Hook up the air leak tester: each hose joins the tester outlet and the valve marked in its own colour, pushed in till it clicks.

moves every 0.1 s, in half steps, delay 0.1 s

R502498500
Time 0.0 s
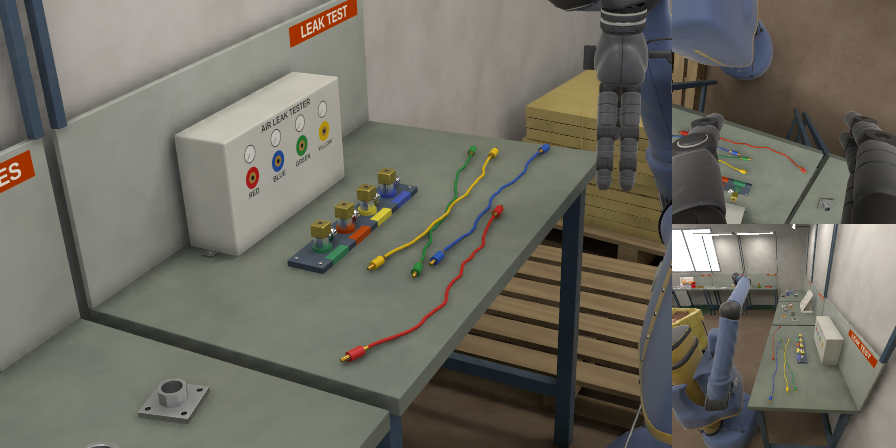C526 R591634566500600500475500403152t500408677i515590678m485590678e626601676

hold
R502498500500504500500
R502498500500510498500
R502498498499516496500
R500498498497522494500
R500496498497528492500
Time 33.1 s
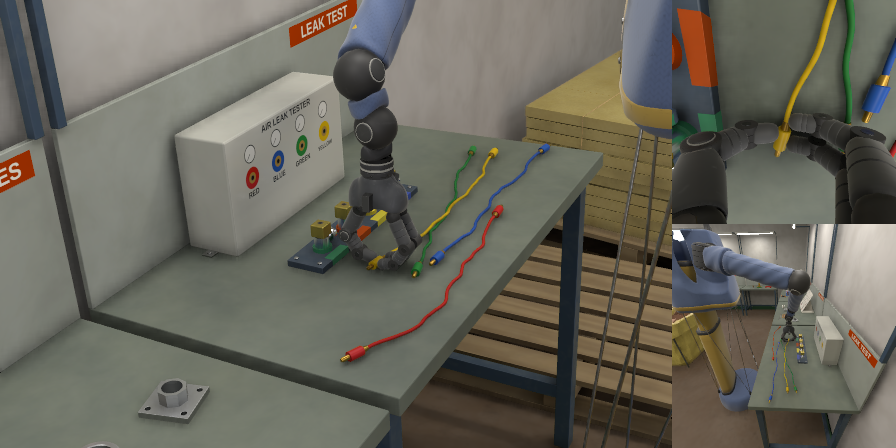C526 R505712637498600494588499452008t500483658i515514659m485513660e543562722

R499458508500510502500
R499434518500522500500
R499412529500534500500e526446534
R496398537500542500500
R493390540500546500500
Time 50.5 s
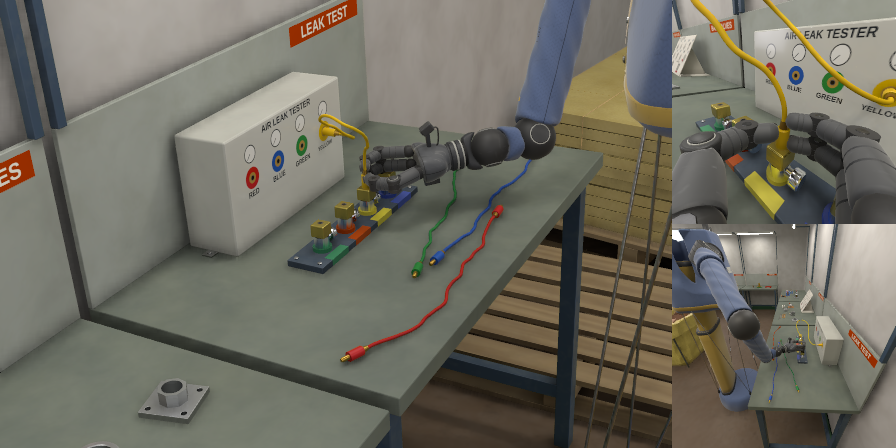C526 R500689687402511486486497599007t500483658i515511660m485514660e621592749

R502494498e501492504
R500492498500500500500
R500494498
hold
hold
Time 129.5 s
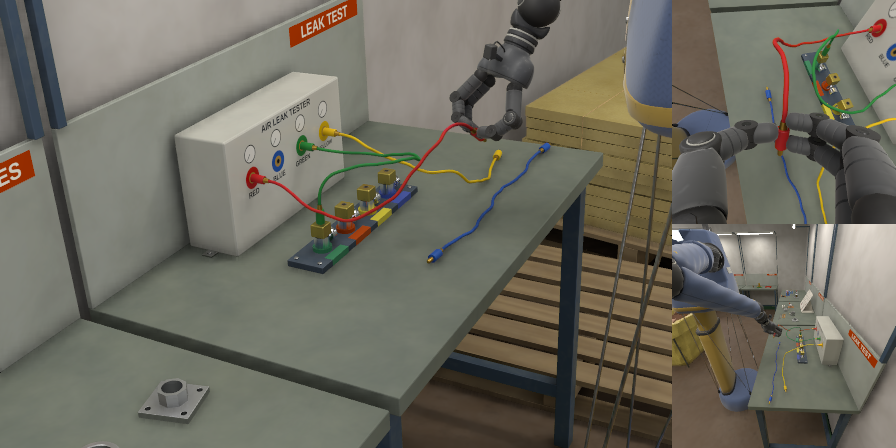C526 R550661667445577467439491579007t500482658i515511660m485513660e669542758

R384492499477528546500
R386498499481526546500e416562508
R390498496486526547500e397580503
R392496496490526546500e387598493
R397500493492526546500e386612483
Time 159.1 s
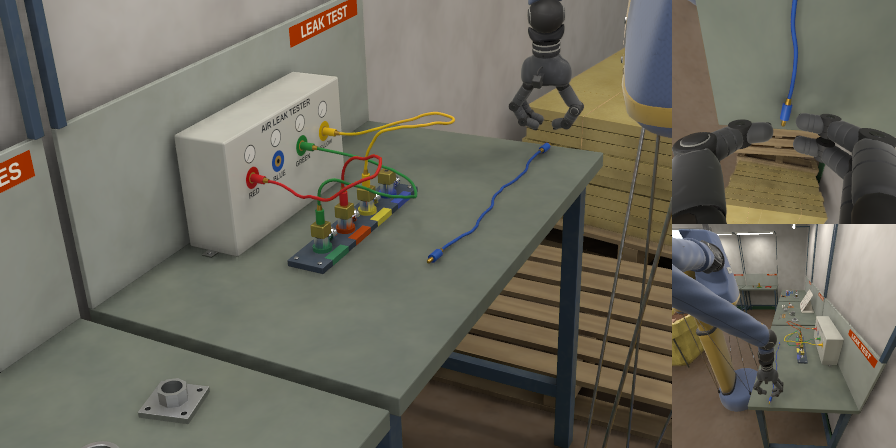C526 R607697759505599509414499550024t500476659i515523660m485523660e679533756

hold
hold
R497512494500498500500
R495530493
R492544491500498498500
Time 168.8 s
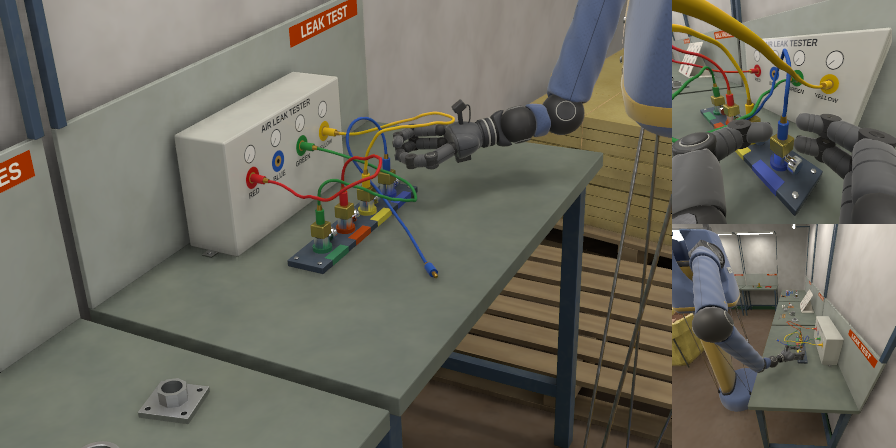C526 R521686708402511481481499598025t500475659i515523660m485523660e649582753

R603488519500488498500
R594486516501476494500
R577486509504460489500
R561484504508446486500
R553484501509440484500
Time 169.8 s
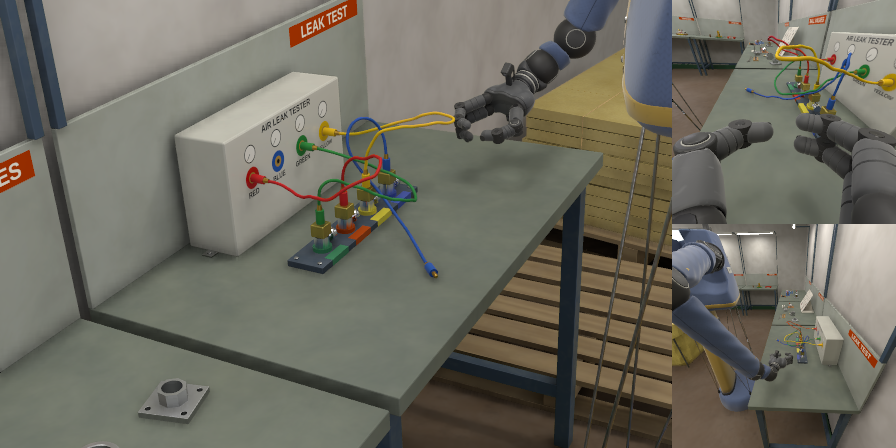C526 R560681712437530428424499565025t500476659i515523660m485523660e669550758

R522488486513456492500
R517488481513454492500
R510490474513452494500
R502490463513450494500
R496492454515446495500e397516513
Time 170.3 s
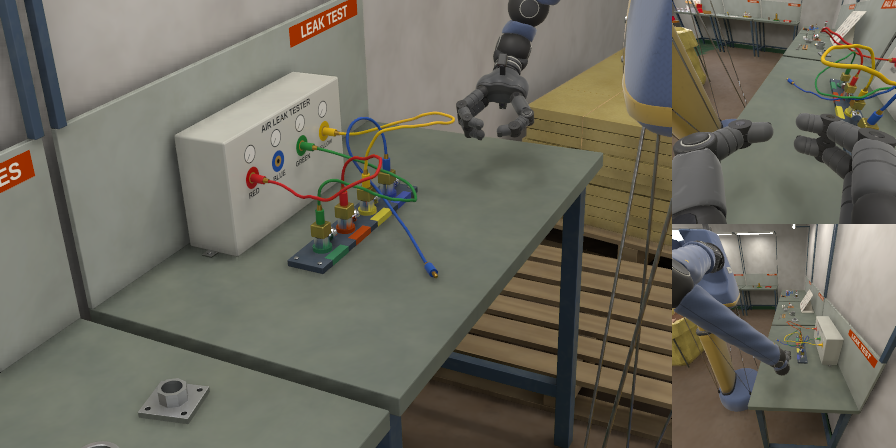C526 R567679708471542414405498532025t500476659i515523660m485523660e664548759

R495492446520440497500e378510513
R496490438522432498500e361506507
R495488434522430500500e354504502
R495490434521430503500e353500495
R493492436519432505500e350498489
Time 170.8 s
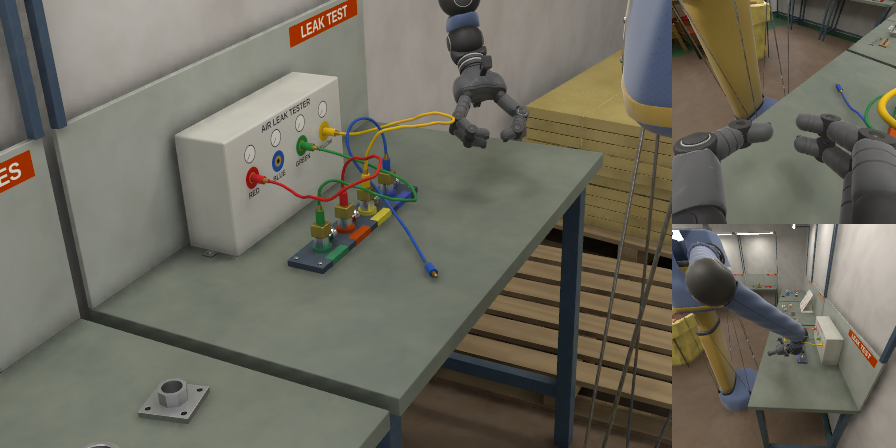C526 R568678694516557419402499480025t500476659i515523660m485523660e636549761

R490492439519432507500
R481494438518432511500
R475496437516434511500
R471498438515434514500
R469500438513434516500e353492448
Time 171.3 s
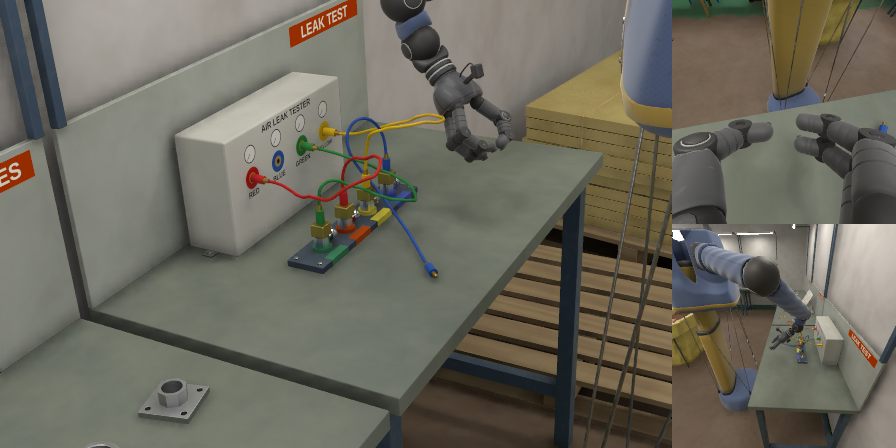C526 R565677678551571451431499427025t500476659i515523660m485523660e600549756

R472500440511434516500e362490442
R474498442507436519500e376492440
R474498442505438519500e388494438
R476500441503438520500e396498435
R476500441499436518500e403496433
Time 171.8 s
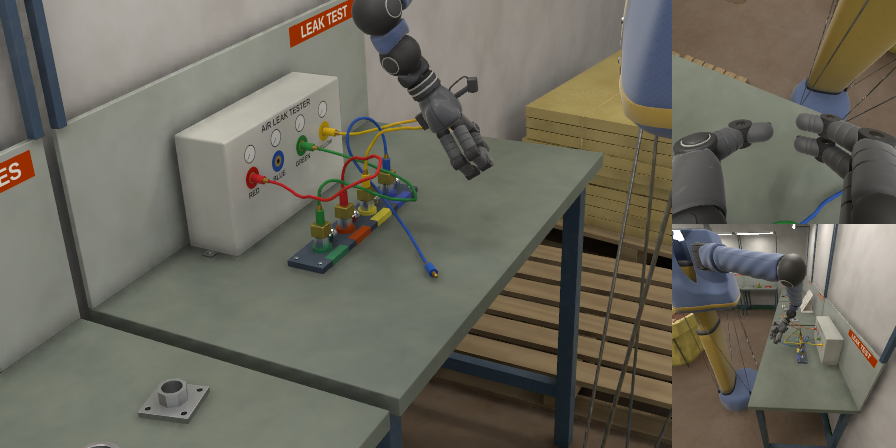C526 R557678664555583492486500401025t500476659i515523660m485523660e564547741

R476498443497438519500e409488430
R476500443495438519500e406464423
R476502445493438519500e419470427
R473506448491438518500e442488443
R473510450489438516500e458502454
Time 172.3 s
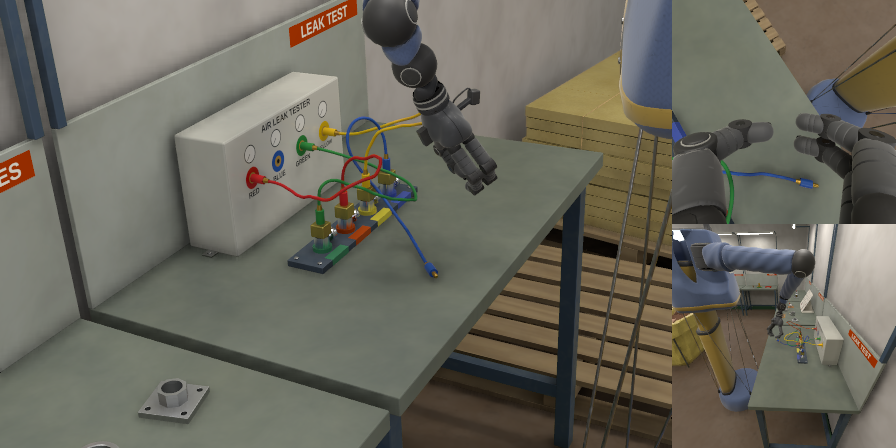C526 R549679649536592518544500410025t500476659i515523660m485523660e537541720

R472512454487438516500e469504463
R472516456486438515500
R470518456484438511500
R473514460483446509500e514528512
R486508476491468506500e518526521
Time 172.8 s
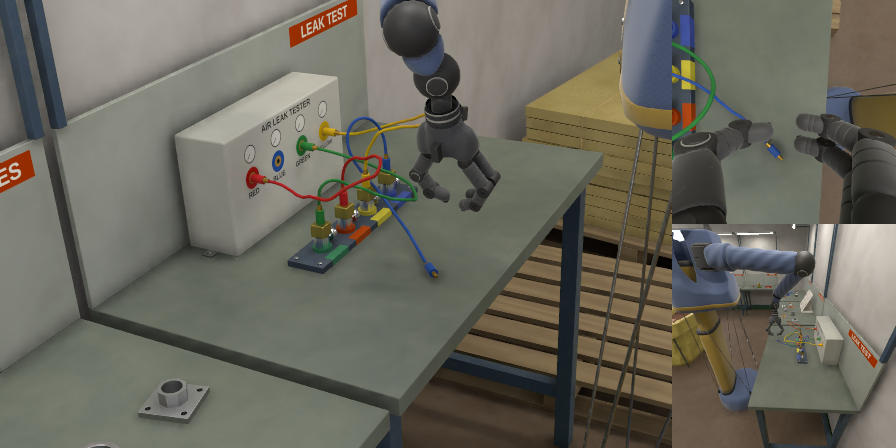C526 R540684637512597520587500451025t500476659i515523660m485523660e528543709

R497500492496490503500
hold
hold
R488508480492474503500
R474516464485448505500
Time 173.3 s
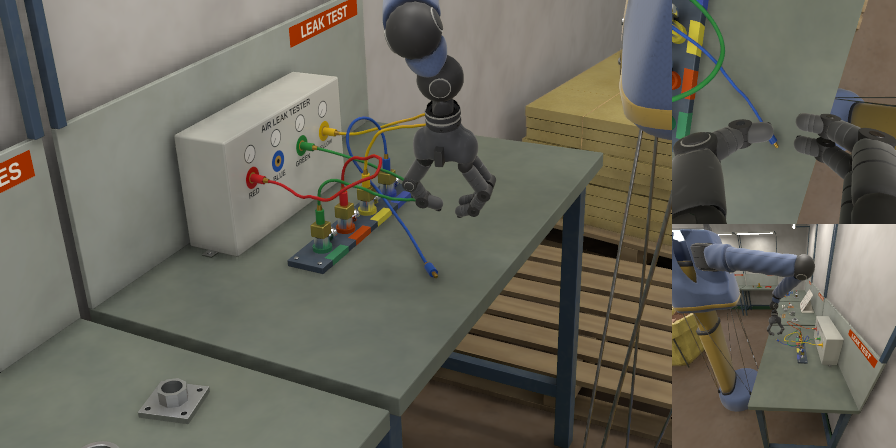C526 R538685634507598517594500465025t500476659i515523660m485523660e530546711

R471522460480438503500
R472528464480436501500e530516535
R477534471479440497500e532518531
R482538477481444497500e532522531
R489530484486458498500e524518522
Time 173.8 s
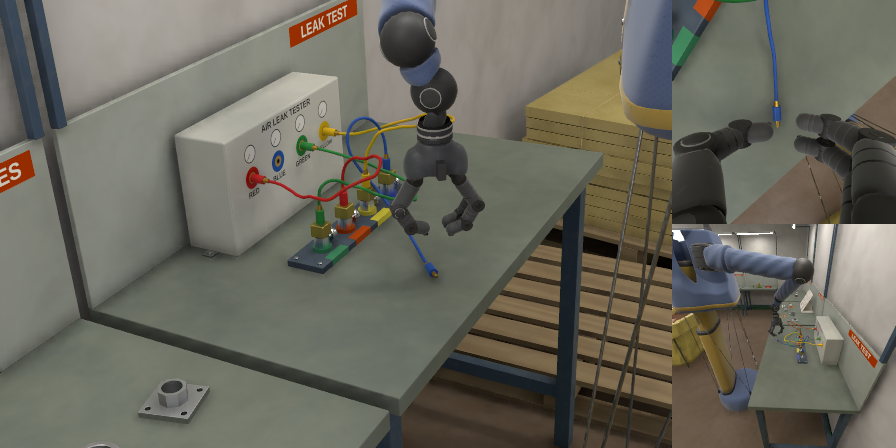C526 R531691626500600504599499513025t500476659i515523660m485523660e534551715

R494520489489472498500
R497508492494486499500
hold
R502498498
hold
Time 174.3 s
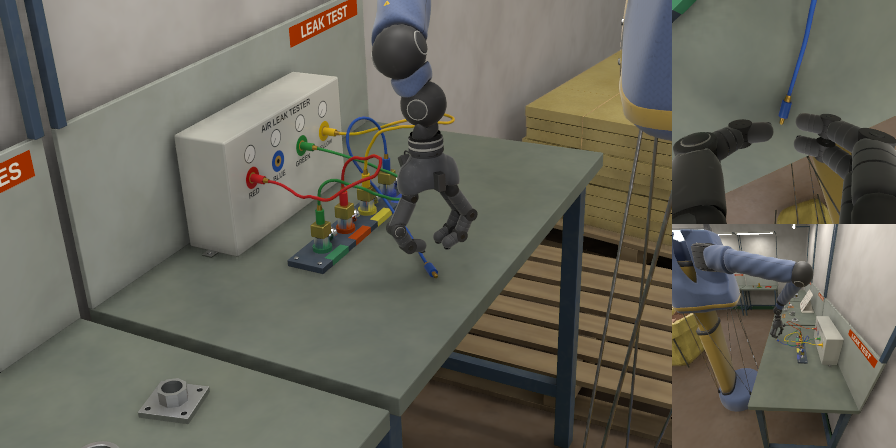C526 R528698623502600495591500541025t500476659i515523660m485523660e536554718

R500500498
R499512504500502500500e520526513
R498526511e539552526
R497540517500504500500
R495548519
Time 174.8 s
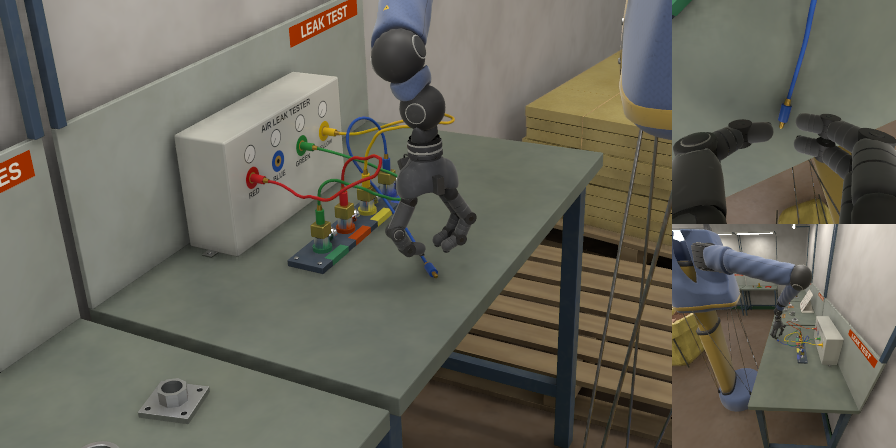C526 R528701624503600494592500540025t500476659i515523660m485523660e540559720

R498544511500502500500
R501534504t500504499i500496500m500496500
R500520500t500505499i500495500m500495500
R502512498t500504500i500495500m500495500
Rt500503500i500495500m500495500
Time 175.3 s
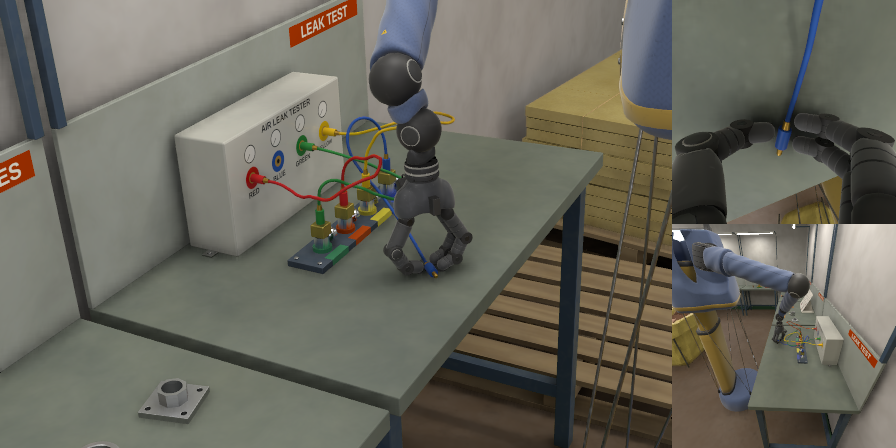C526 R527711628503600494593499538019t500479658i515520660m485521660e543567721

Rt500503500m500495500
Ri500496501m500495500
Rt500500501i500496501m500495500
R500498498t500498500i500496501m500501500
Ri500495501
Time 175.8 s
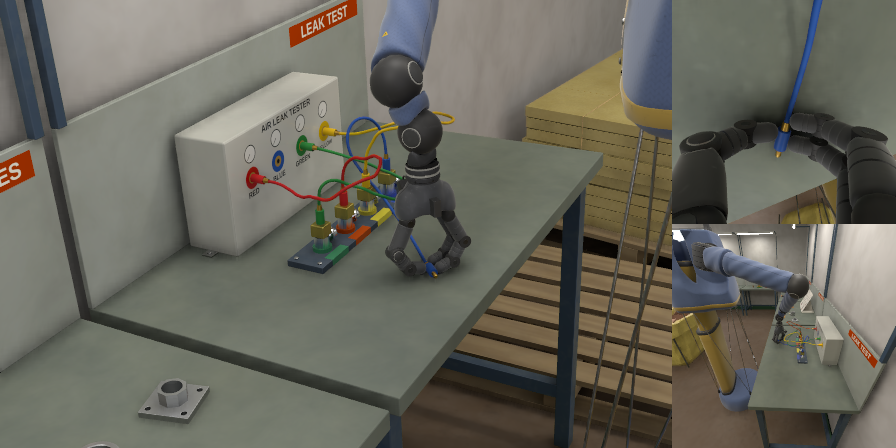C526 R527712628503600494593500538011t500481659i515516660m485515660e544567721

Ri500495500
Ri500495500
Rt500502500i500499500m500499500
Rt500506497i500497498m500495498
Rt500509496i500496497m500494497
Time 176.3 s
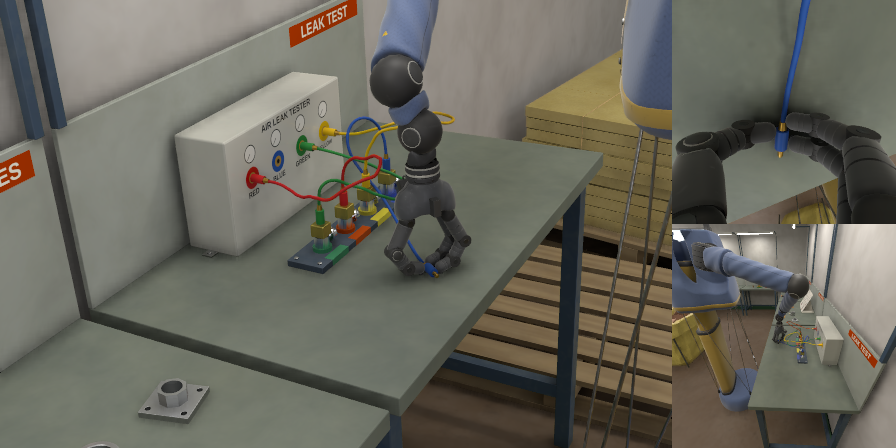C526 R527712628503600494593500538012t500479659i515511660m485516660e544567721

R502498498t500505497i500499498m500497498
R502496498t500499499i500505500m500503499
Rt500495501i500510501m500507500
Ri500510501m500507501
Rt500496501i500507501m500505501
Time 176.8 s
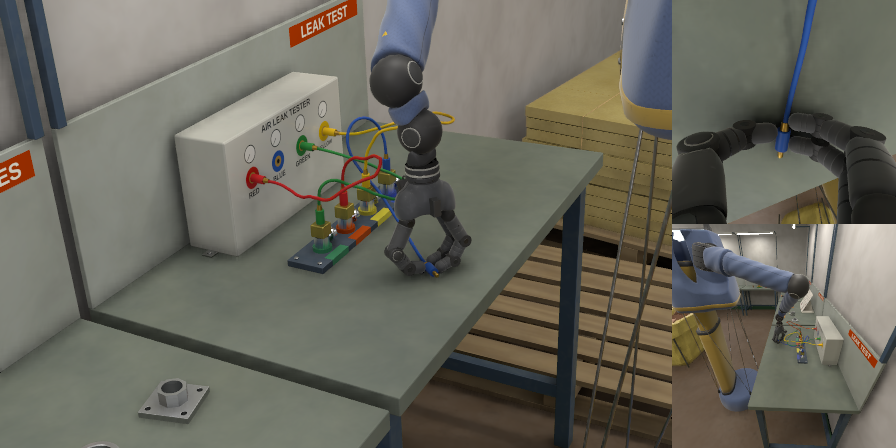C526 R527712628503600494593500538014t500480658i515516659m485518659e544567721

R500498500t500506500i500496500m500496500
Rt500508500i500495500m500495500
Rt500507500m500495500
Rt500504500i500495500m500495500
Rt500498500i500495500m500500499
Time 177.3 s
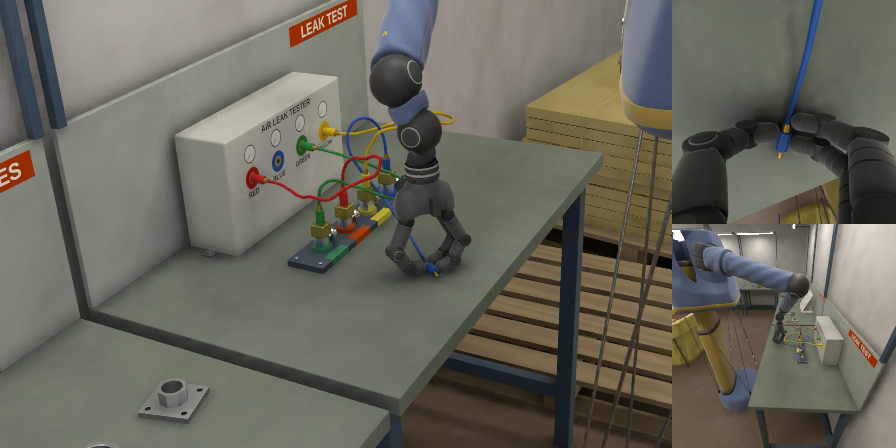C526 R527712628503600494593500538011t500483659i515517660m485518660e544567721

Ri500495500m500501500
R502500498i500495500m500501500
Ri500495500
Ri500495500
Ri500495500
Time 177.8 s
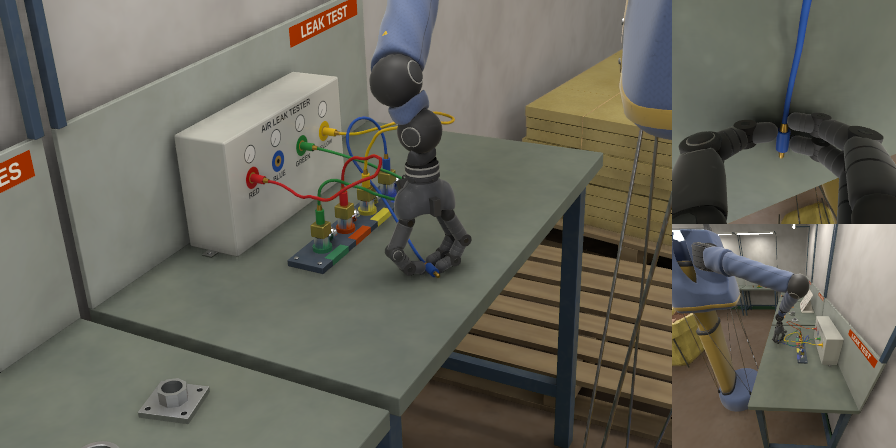C526 R527712628503600494593500538012t500481659i515513660m485518660e544567721

Rt500503498i500498499m500498499
Rt500508496i500495497m500494497
Rt500513493i500492495m500490495
Rt500513493i500490494m500490495
hold
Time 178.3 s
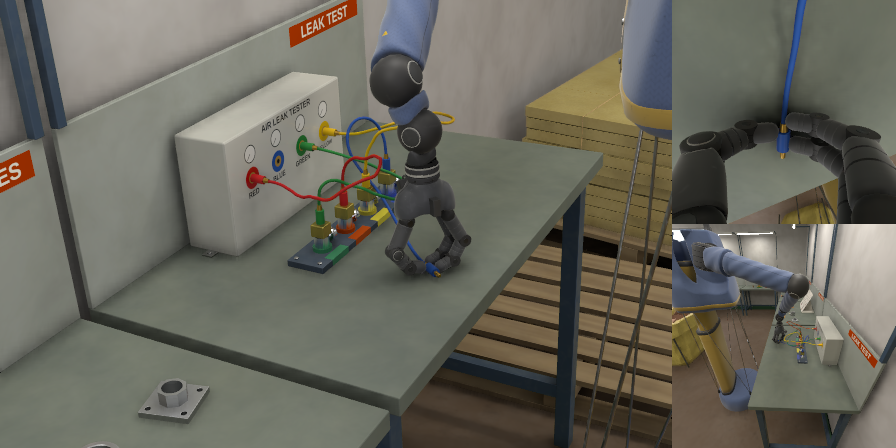C526 R527712628503600494593500538008t500483658i515511660m485516659e544567721

Ri500490495
hold
Rm500490496
hold
hold
hold
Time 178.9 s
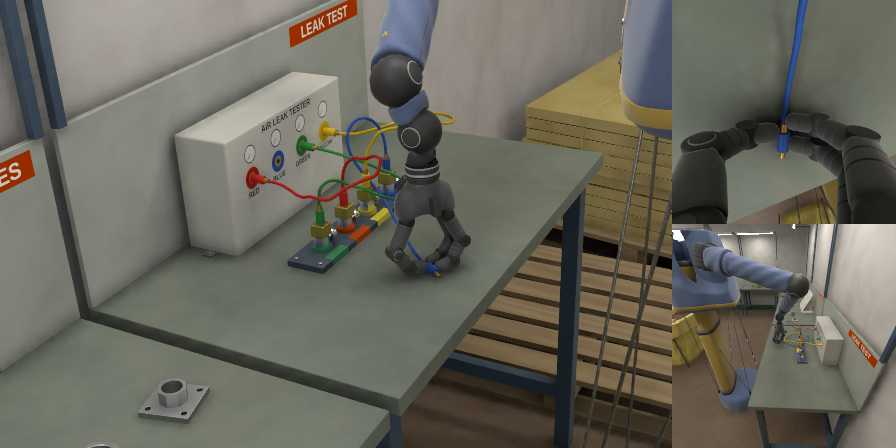C526 R527712628503600494593500538007t500483658i515511660m485516660e544567721

hold
R502490498
R502482500500504500500
R503464504500514500500
R505444507500524500500
R508424511500538500500e524456532
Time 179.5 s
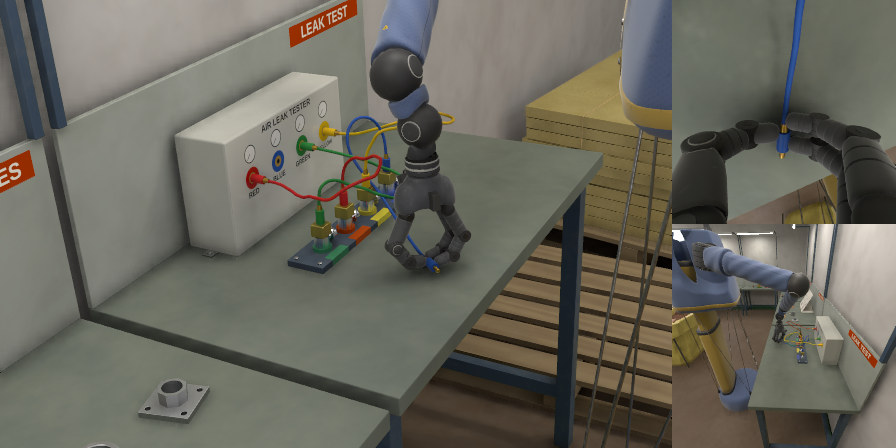C526 R527708628502600494594500533007t500483658i515511660m485516660e545565723

R511410514500550500500e531448539
R511406518500556500500e535444541
R511406518500558500500
R506406523500558500500
R501414532500558498500
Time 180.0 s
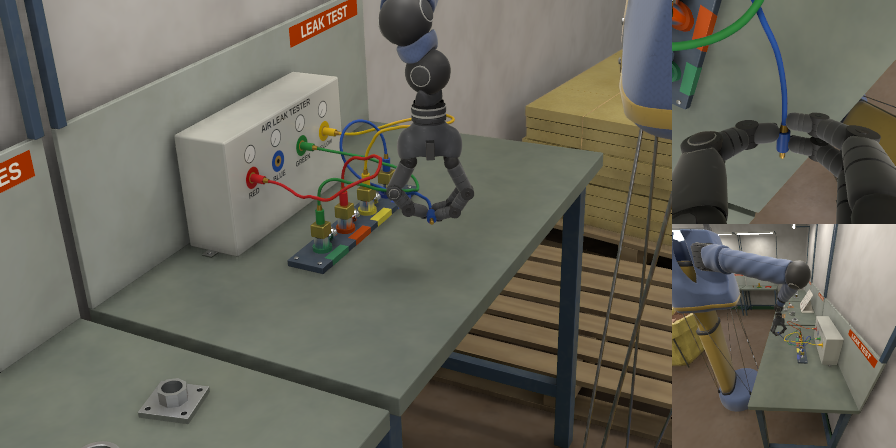C526 R530685633498600493599501488007t500483658i515511660m485516660e553551733

R494424546500558498500
R486432559502558500500e560450545
R479438568502558500500e564450544
R475442569500558500500e566454540
R467450567500558500500
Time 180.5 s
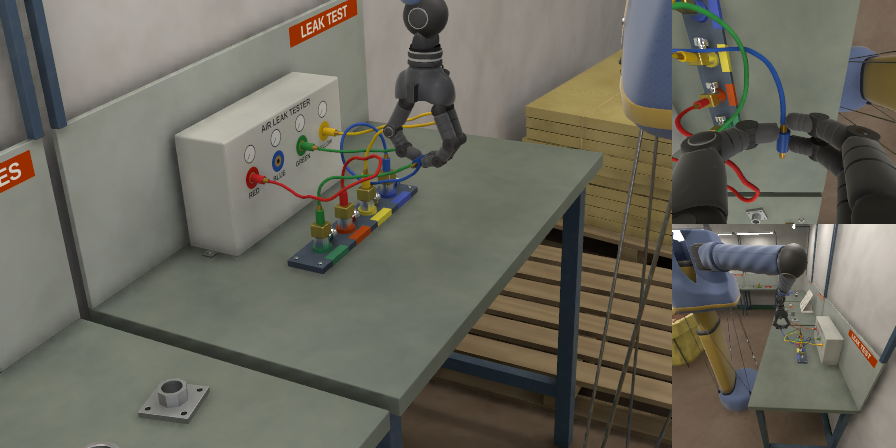C526 R527665648495600494578501438007t500483658i515511660m485516660e568537744

R458460562502558500500
R441472557502558500500
R429486551502558500500e502490502
R421492548502558500500
R418496544502558502500
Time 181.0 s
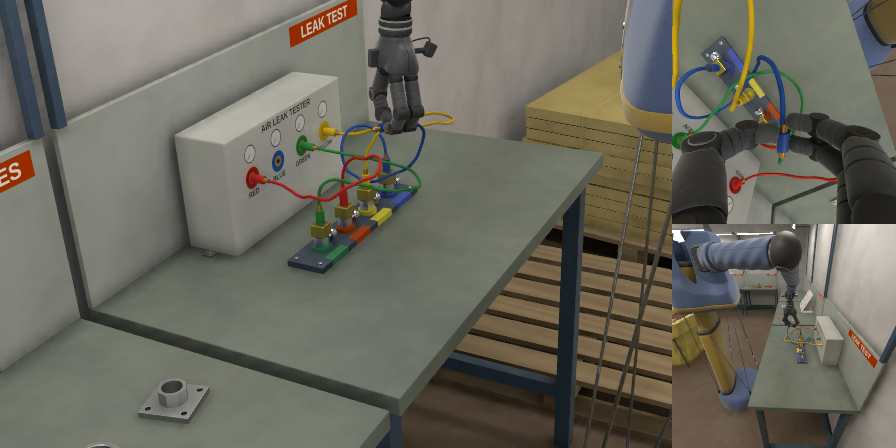C526 R513656665493600497533500406007t500483658i515511660m485516660e576531748

R420502542502558502500e480506489
R421502534503556504500e471506485
R419510522503558504500e458510477
R421520511502556502500
R428528504502550502500
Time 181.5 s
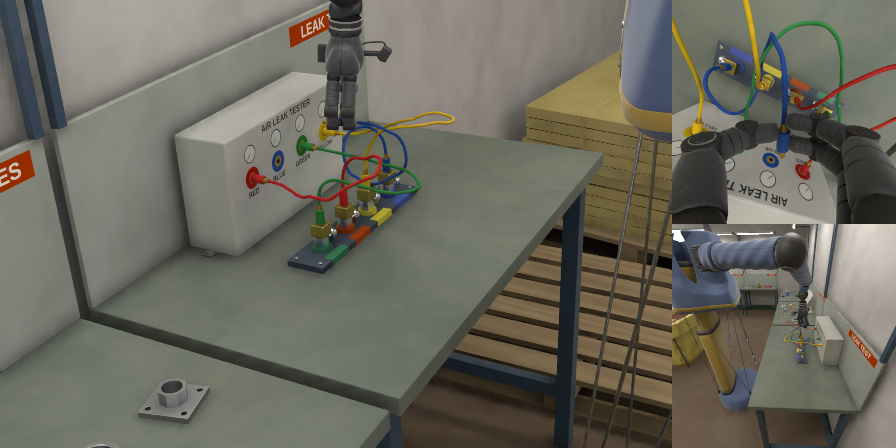C526 R491657676492600502479501402007t500483658i515511660m485516660e568532744

R440540502502540502500
R460552503502526502500
R476560502500512502500
R486560500500504502500e486534488
R490554502
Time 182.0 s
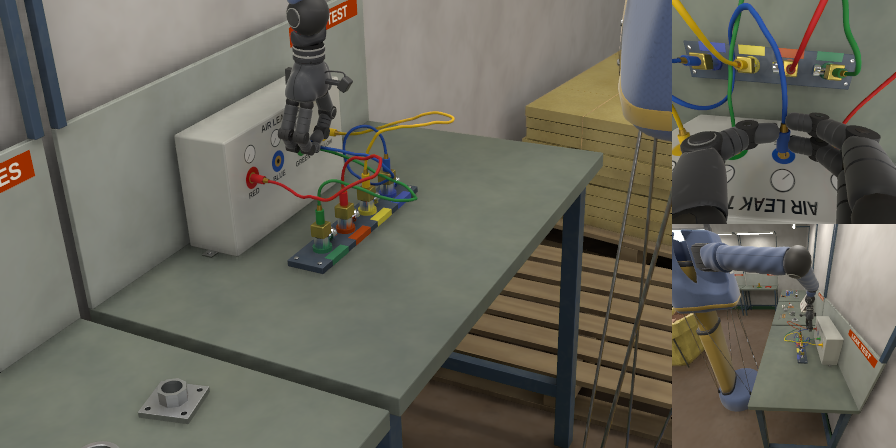C526 R476670678494600505449501414007t500483658i515511660m485516660e557541737

R492538501
R496522501
R498508498
hold
R502496498500500502500
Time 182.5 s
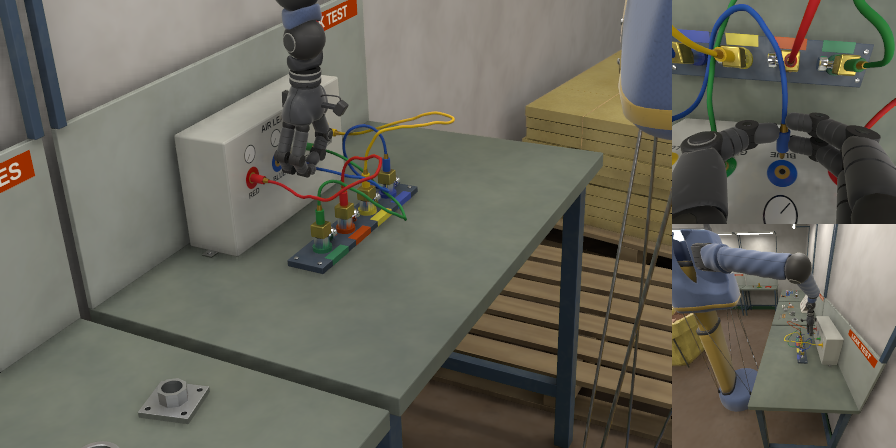C526 R474680679493600505449501414007t500483658i515511660m485516660e554546734

hold
R500496498
R490494502500500498500
R483492507
R481490509497498496500
